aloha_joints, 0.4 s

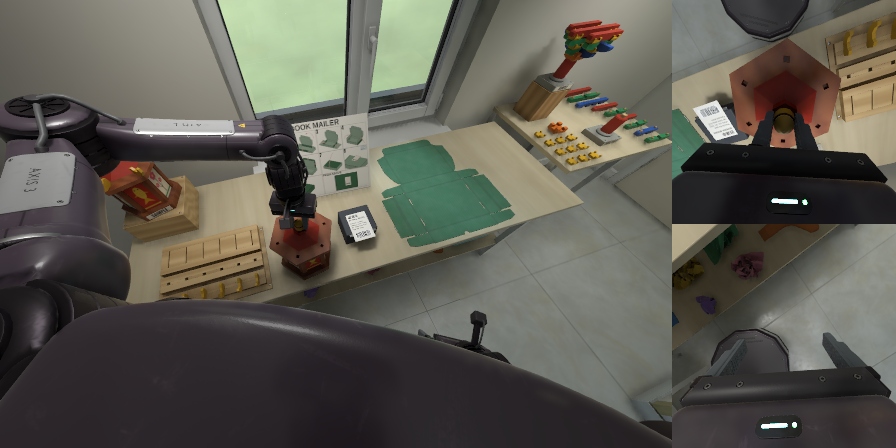R joints -60 5 10 132 -18 -51 18, 230 -260 88, 34 0 -94, 0 -100 0, 110. L joints 90 47 -105 110 -76 -5 158, 427 194 214, 0 0 -100, -11 99 0, 28. Torso joints 784. Base. Camera 120 15 772, 51 11 -85, 22 -98 0
[1.569, 0.828, -1.836, 1.914, -1.320, -0.092, 2.760, 0.26, -1.044, 0.092, 0.174, 2.312, -0.307, -0.898, 0.308, 1.00, 0.784, 0.000, 0.000, 0.000]

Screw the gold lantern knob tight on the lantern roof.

[1.593, 0.821, -1.872, 1.913, -1.297, -0.081, 2.375, 0.00, -1.043, 0.093, 0.172, 2.308, -0.304, -0.896, 0.306, 1.00, 0.785, 0.000, 0.000, 0.000]
